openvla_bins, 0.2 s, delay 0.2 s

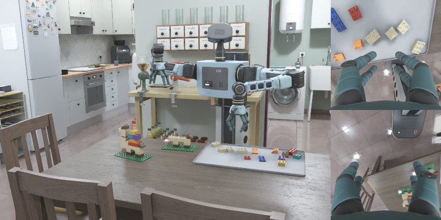R -41 -183 2195, 3 98 21, 74 12 -66, 112, tips 19 -66 131, 19 66 131, -19 66 131, -19 -66 131. L 393 101 1813, 1 98 21, -85 -10 52, 39, tips 19 28 131, 19 -28 131, -19 -28 131, -19 28 131. Camera 609, -2 -98 -21

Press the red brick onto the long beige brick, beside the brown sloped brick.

128 128 128 128 128 128 255 128 128 128 128 128 128 128 128 128 128 128 128 170 136 115 129 135 130 88 128 128 128 128 128 128 128 128 128 128 128 128
